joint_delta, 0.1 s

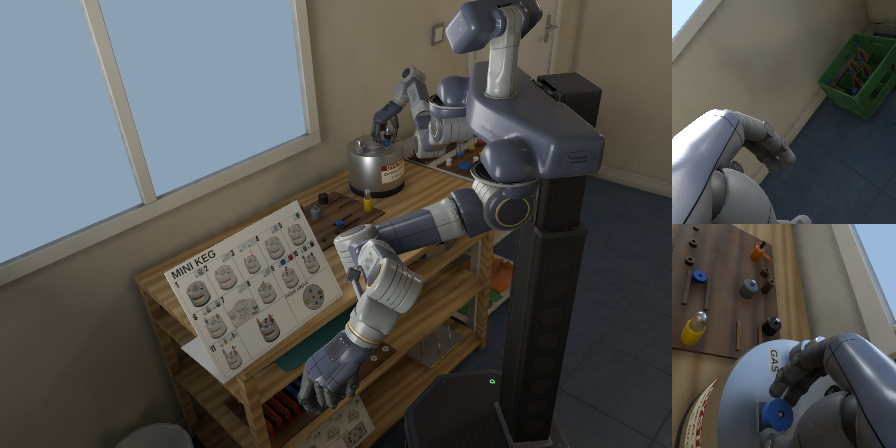R joints 87 61 2 52 39 -115 -86, 210 -690 203, 0 0 -100, 97 25 0, 26, tips 15 26 124, 24 67 125, 7 66 125, -10 40 66, -22 39 60. L joints 3 73 69 97 -39 -99 -64, 445 501 258, 0 0 -100, -95 -33 0, 45, tips 15 -17 124, 24 -76 126, 7 -77 125, -10 -40 66, -21 -39 60. Torso joints 601. Base. Camera 406 1125 979, 1 -85 -52, -100 4 -8

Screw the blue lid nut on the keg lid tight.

R499497503507498503511494t500503500i500496500m500495500r500500500l500500500 L500500500500500500500499t500500500i500500500r500500499l500500500
